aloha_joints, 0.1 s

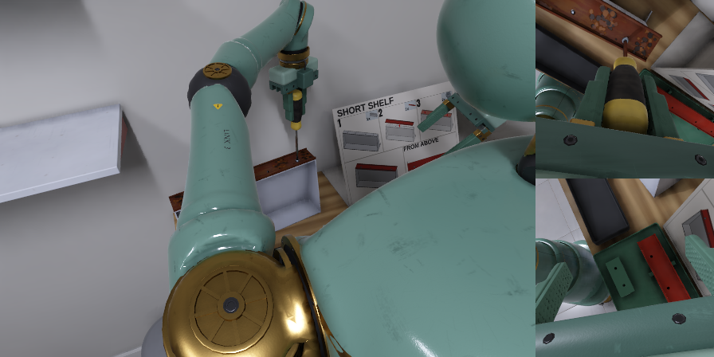R joints 30 62 -13 118 -109 101 -70, 396 -255 1146, 13 65 -75, 98 -20 0, 110. L joints 104 -1 -93 44 -118 116 33, 567 18 1183, -1 -1 -100, 45 -90 1, 29. Torso joints 427. Base. Camera -80 230 1568, 74 -15 -66, -25 -97 -7
[1.812, -0.025, -1.631, 0.763, -2.058, 2.033, 0.574, 0.26, 0.527, 1.090, -0.226, 2.062, -1.899, 1.755, -1.229, 1.00, 0.427, 0.000, 0.000, 0.000]

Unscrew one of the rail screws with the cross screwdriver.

[1.794, -0.019, -1.596, 0.774, -2.105, 2.048, 1.088, 0.00, 0.530, 1.088, -0.229, 2.060, -1.901, 1.757, -1.229, 1.00, 0.427, 0.000, 0.000, 0.000]
